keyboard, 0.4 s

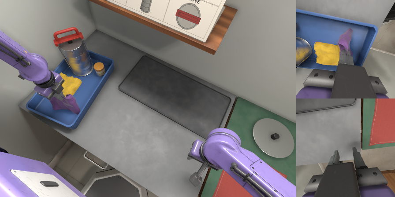R 199 636 84, 0 100 0, 89 0 -46, 44. L -354 683 347, -1 100 0, -40 0 -92, 2. Base. Camera 798, 4 89 45, 100 -4 0

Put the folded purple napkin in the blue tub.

L> d3 f14 w9 x2
